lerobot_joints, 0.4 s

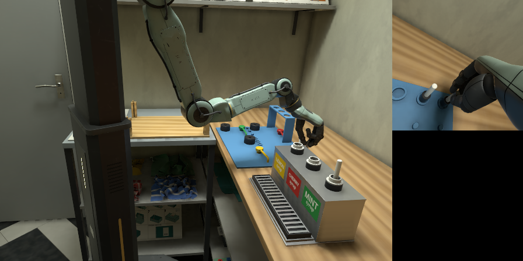R joints 16 14 94 -20 -72 29, 648 -215 91, 5 -5 -100, 71 -71 7, 2, tips 20 45 148, 31 66 150, 8 66 149, -13 48 78. Torso joints 771. Base. Camera -309 -800 533, 53 77 -37, 83 -56 3
{"j1.pos": 16.0, "j2.pos": 14.5, "j3.pos": 93.6, "j4.pos": -19.7, "j5.pos": -71.9, "j6.pos": 29.0, "grip.pos": 1, "thumb_x.pos": 19.6, "thumb_y.pos": 45.2, "thumb_z.pos": 148.1, "index_x.pos": 31.0, "index_y.pos": 65.9, "index_z.pos": 149.9, "middle_x.pos": 7.9, "middle_y.pos": 65.8, "middle_z.pos": 149.4, "ring_x.pos": -13.3, "ring_y.pos": 48.5, "ring_z.pos": 78.0, "t1.pos": 771.3, "forward.pos": 0.0, "left.pos": 0.0, "turn_left.pos": 0.0}

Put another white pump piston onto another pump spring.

{"j1.pos": 16.3, "j2.pos": 15.0, "j3.pos": 97.1, "j4.pos": -19.1, "j5.pos": -75.6, "j6.pos": 27.3, "grip.pos": 0, "thumb_x.pos": 20.5, "thumb_y.pos": 51.6, "thumb_z.pos": 146.4, "index_x.pos": 29.4, "index_y.pos": 62.7, "index_z.pos": 149.0, "middle_x.pos": 8.2, "middle_y.pos": 63.1, "middle_z.pos": 148.6, "ring_x.pos": -13.3, "ring_y.pos": 48.5, "ring_z.pos": 73.3, "t1.pos": 771.4, "forward.pos": 0.2, "left.pos": 0.0, "turn_left.pos": 0.0}
